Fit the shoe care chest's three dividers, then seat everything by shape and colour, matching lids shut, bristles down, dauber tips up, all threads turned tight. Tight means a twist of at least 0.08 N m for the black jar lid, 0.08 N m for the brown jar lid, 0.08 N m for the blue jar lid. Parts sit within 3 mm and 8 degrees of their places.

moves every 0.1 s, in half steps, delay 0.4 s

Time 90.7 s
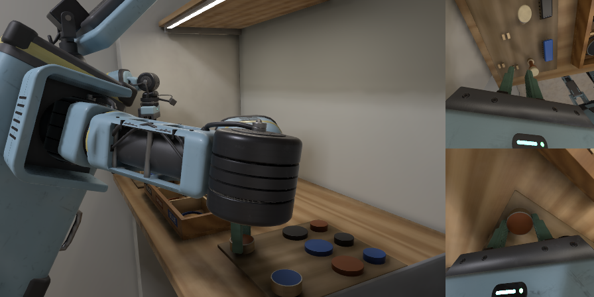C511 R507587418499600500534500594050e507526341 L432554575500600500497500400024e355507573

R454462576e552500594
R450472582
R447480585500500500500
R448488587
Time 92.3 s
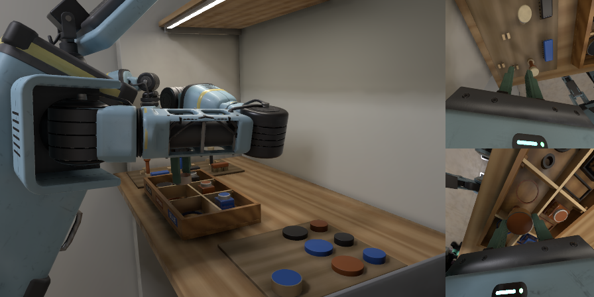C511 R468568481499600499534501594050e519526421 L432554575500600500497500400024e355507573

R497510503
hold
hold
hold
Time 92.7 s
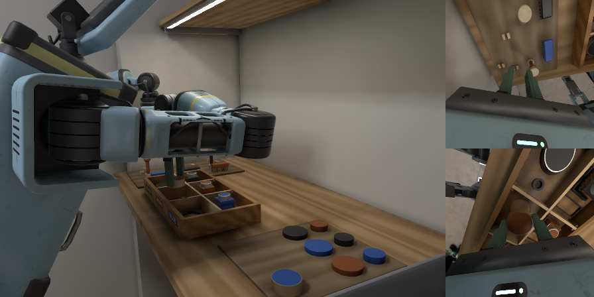C511 R463573488499600500534501594050e514529431 L432554575500600500497500400024e355507573

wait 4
R500520500
R500540500e500514496
R502548499
R500548500
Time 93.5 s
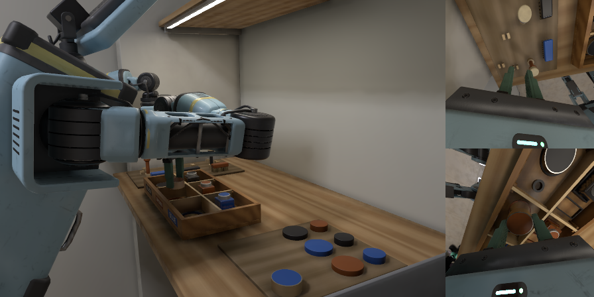C511 R463574489499600500534500594050e514530431 L432554575500600500497500400024e355507573

R500536500
R500518500
hold
hold
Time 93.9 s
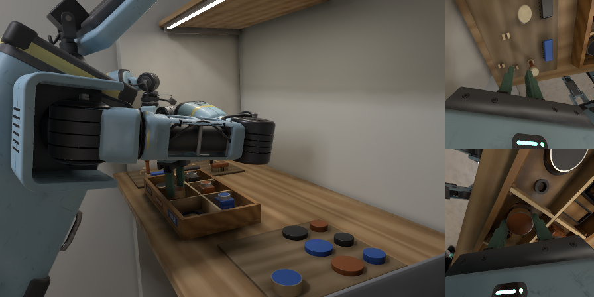C511 R463582489499600500534501594050e514532430 L432554575500600500497500400024e355507573

hold
R500500500500500500510
R500500500500500500509
hold
hold
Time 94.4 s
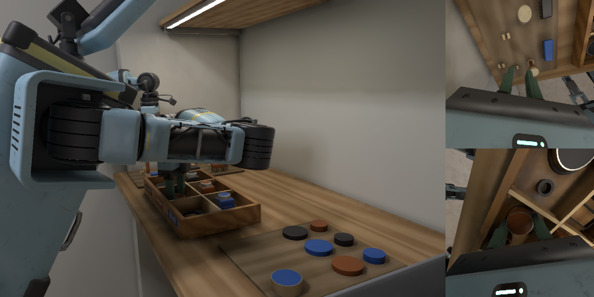C511 R463586489499600500534500594050e514535430 L432554575500600500497500400024e355507573

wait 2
R500484500
R500464500
R499436498
R502416495
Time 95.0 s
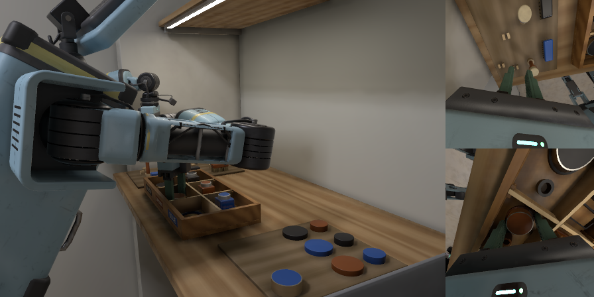C511 R463586489499600500534500594059e514535430 L432554575500600500497500400024e355507573

R511416479e514442486
R523432461e523432461
R536460439e530454434
R546486420e535486409
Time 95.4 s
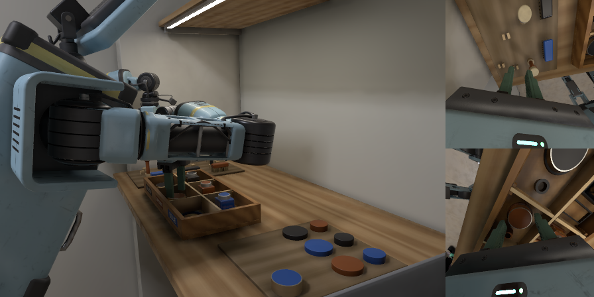C511 R463581488499600500534500594059e514531430 L432554575500600500497500400024e355507573

R550502409
R552508407
R552512407
R553514406
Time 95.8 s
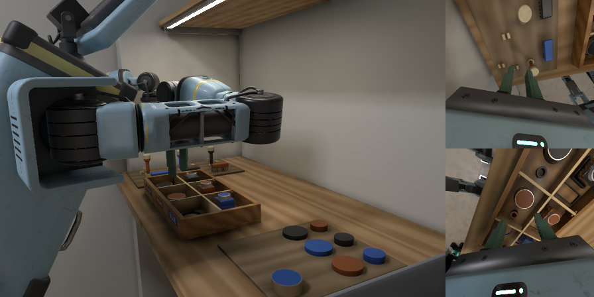C511 R467564482499600500534500594059e519519422 L432554575500600500497500400024e355507573

R553512406
R553512406e485500373
R552512407e474496368
R552512407e461498373
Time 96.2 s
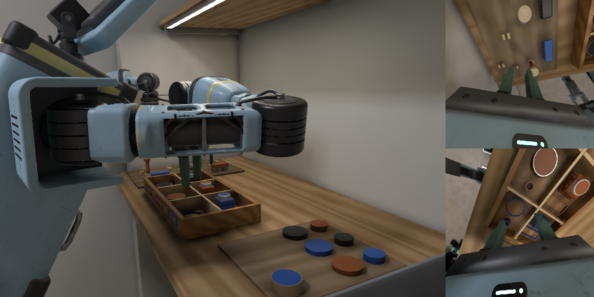C511 R479565460499600500534500594059e524521398 L432554575500600500497500400024e355507573

R552512407e450498373
R552510407e440496380
R552510407
R552510409
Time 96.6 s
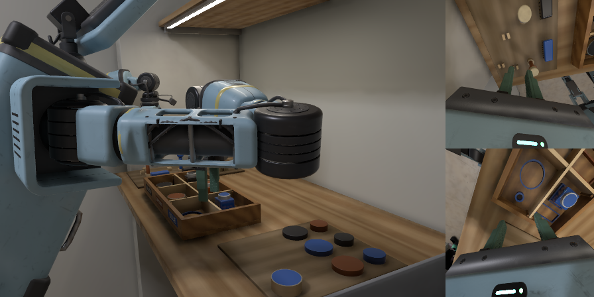C511 R491568440499600500534500594059e522522369 L432554575500600500497500400024e355507573

R552512409
R552512407
R553512406
R552512409
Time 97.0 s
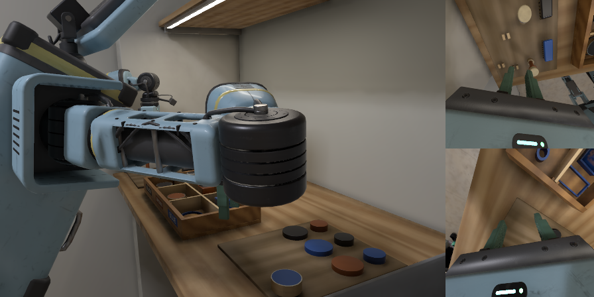C511 R503570419499600501534500594059e509521342 L432554575500600500497500400024e355507573

R547520417
R541528428
R527528453
R514522475
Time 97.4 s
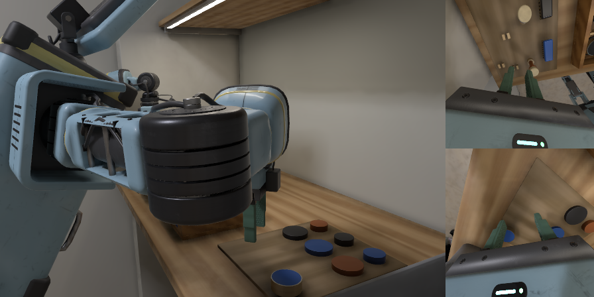C511 R515573398499600501534500594059e491518325 L432554575500600500497500400024e355507573

R506514489
R504508494
hold
hold
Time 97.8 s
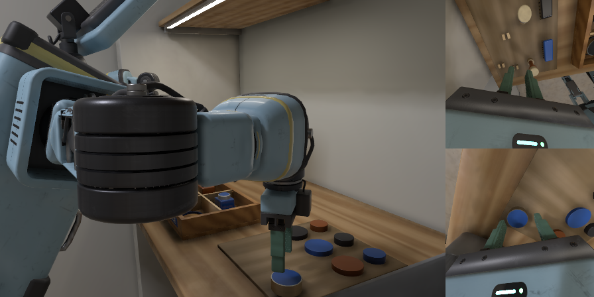C511 R523578383499600501534500594059e482515318 L432554575500600500497500400024e355507573

hold
hold
hold
hold
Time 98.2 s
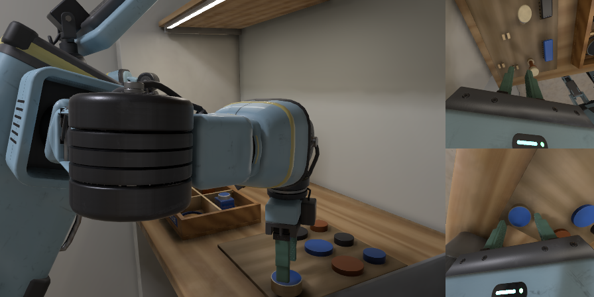C511 R524580381500600500534500594059e481515318 L432554575500600500497500400024e355507573

hold
R498512501501500502507e503508501
R498524501
R500530500
R499528498
R500520500
R500510500
R500504500
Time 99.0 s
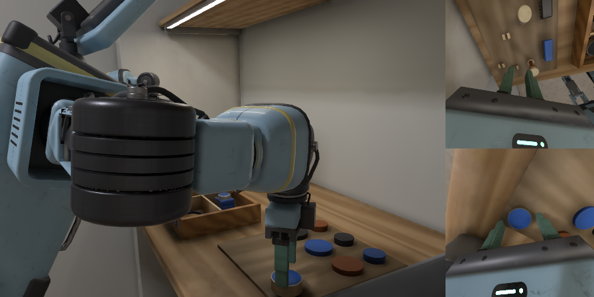C511 R524583382499600501534500594066e482516318 L432554575500600500497500400024e355507573

hold
hold
R500500500500500500474
hold
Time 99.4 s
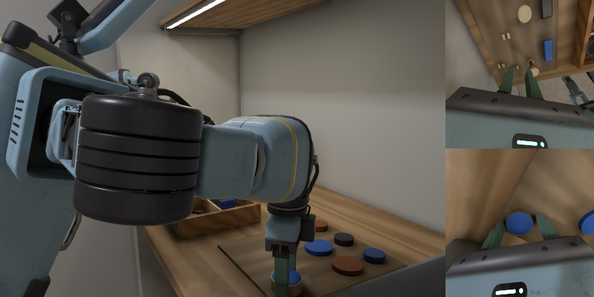C511 R524587382499600501534500594066e482516319 L432554575500600500497500400024e355507573

hold
hold
hold
hold
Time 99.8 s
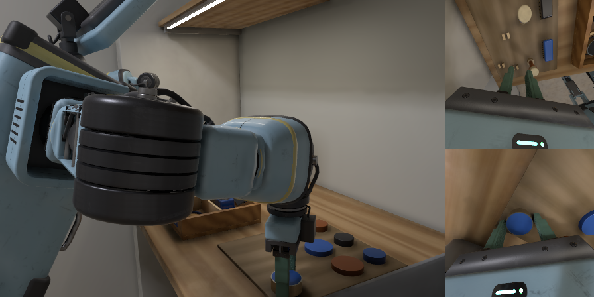C511 R524587382499600501534500594052e482516319 L432554575500600500497500400024e355507573

R499484503
R494468511
R483456528
R471450548
R459460570
R449474584
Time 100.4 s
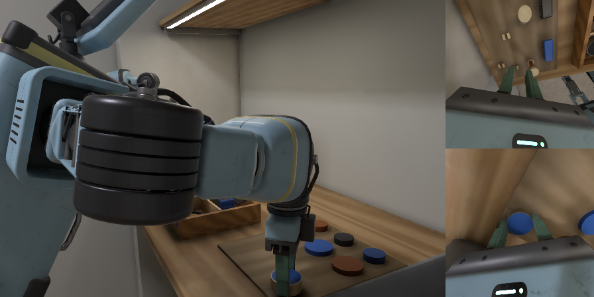C511 R524586382499600501534500594050e482516319 L432554575500600500497500400024e355507573

R446484592
R445486595
R442488594
R442488594e580516589
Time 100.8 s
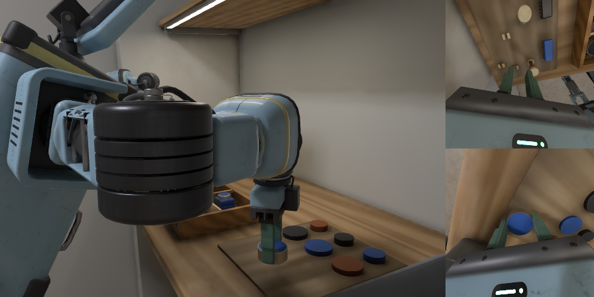C511 R518576392499600501534500594050e487516321 L432554575500600500497500400024e355507573

R445486595e578514605
R447484594e571512620
R443488595e562512630
R445488595e550506633
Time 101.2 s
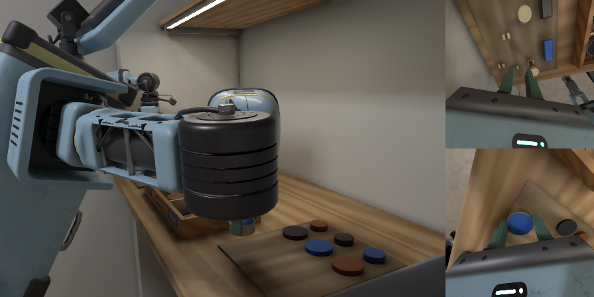C511 R505573412499600500534500594050e503521335 L432554575500600500497500400024e355507573

R444488593
R443490591
R449504584
R459518570
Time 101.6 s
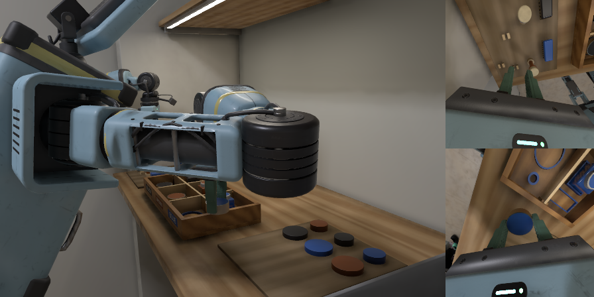C511 R494570430499600500534500594050e519524361 L432554575500600500497500400024e355507573

R474524543
R487522522
R495516509
R497510503
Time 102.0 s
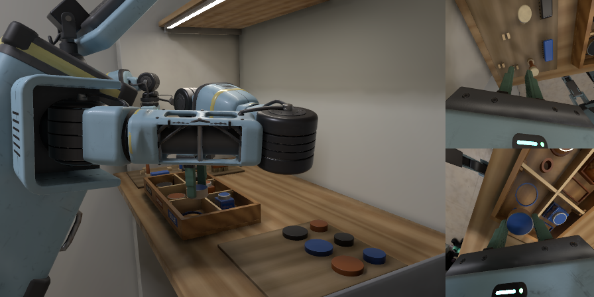C511 R481569453498600500534501594050e524525389 L432554575500600500497500400024e355507573

hold
hold
hold
hold
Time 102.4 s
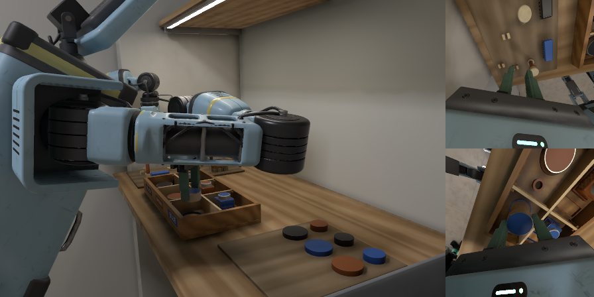C511 R477573459498600500534501594050e524528398 L432554575500600500497500400024e355507573

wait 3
R500520500
R500540500
R500548500e498520494
R500548500
R500534500
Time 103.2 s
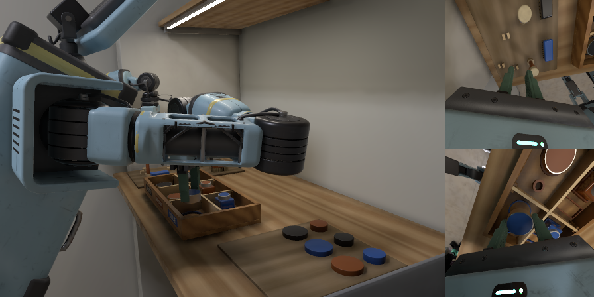C511 R477574459498600500534500594050e524529398 L432554575500600500497500400024e355507573

R500520500
hold
hold
hold
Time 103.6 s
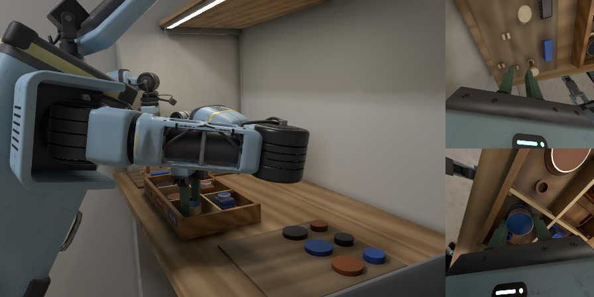C511 R477583459498600500534500594050e523533397 L432554575500600500497500400024e355507573

R500500500500500500510
R500500500500500500509
hold
hold
hold
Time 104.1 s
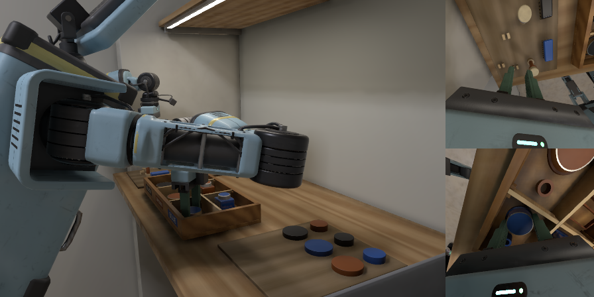C511 R477586459498600500534500594050e523535397 L432554575500600500497500400024e355507573

hold
R500484500
R500462500
R504436499
R509418494
R527422487
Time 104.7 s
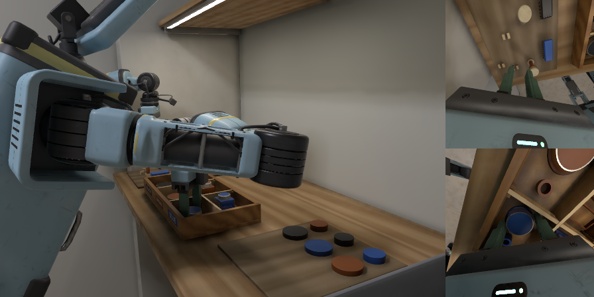C511 R477586459498600500534500594059e523535397 L432554575500600500497500400024e355507573

R551442476
R575474466
R590500461e495494412
R597514456e489498412
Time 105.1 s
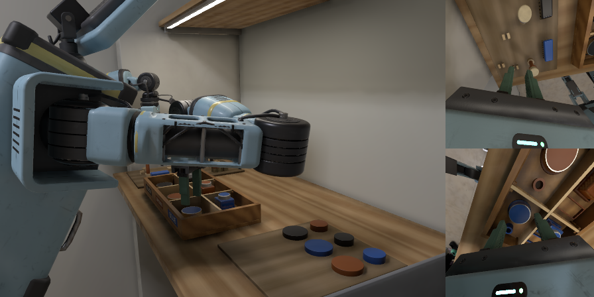C511 R478573459498600500534500594059e524528397 L432554575500600500497500400024e355507573

R600518454
R600520454
R601520456
R599520457
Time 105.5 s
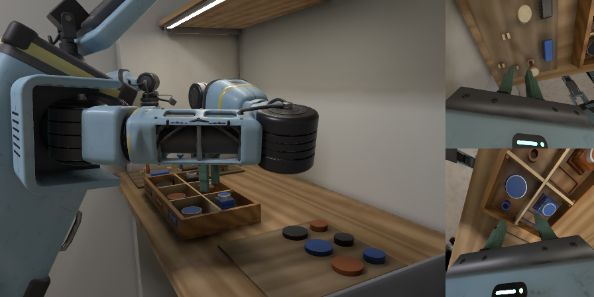C511 R493566452498600500534500594059e524524382 L432554575500600500497500400024e355507573

R597522458499500498500
R588528461
R575536466
R551532476e494498485
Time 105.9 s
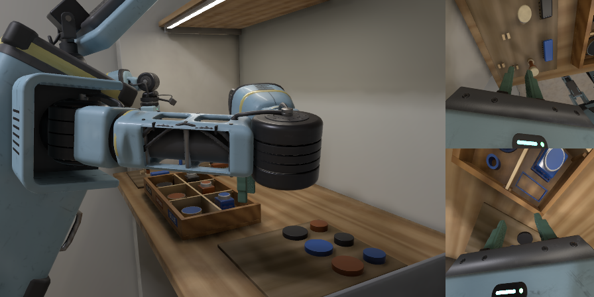C511 R515570443498600500534500594059e521525366 L432554575500600500497500400024e355507573

R527524487e497496493
R514514497e499500496
R506510498e499502498
R502504499e499502498
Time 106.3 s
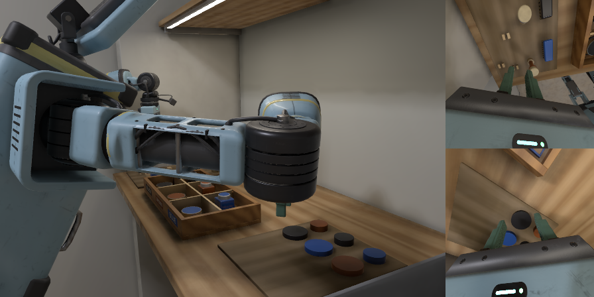C511 R534576434498600500534500594059e518527359 L432554575500600500497500400024e355507573

Re500500500
hold
hold
hold
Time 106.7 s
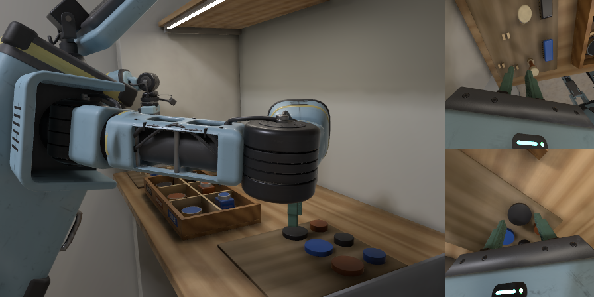C511 R538580432499600500534500594059e517526358 L432554575500600500497500400024e355507573

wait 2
R498514501500500500511
R498528501
R500536500
R502534499
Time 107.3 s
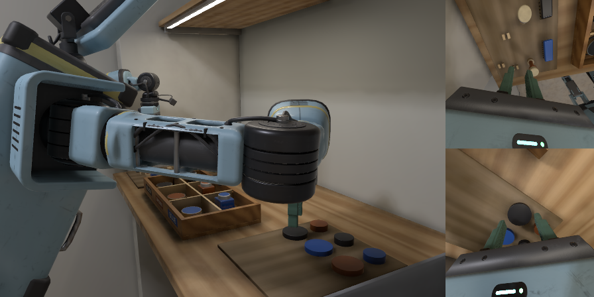C511 R538580432499600500534500594059e517526358 L432554575500600500497500400024e355507573

R500526500
R500512500
R500504500
hold
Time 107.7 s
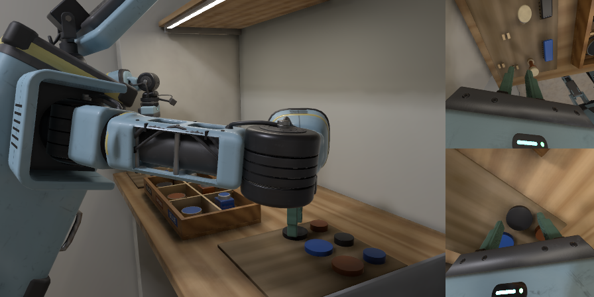C511 R538586432499600500534500594070e517528358 L432554575500600500497500400024e355507573

hold
hold
R500500500500500500475
hold
hold
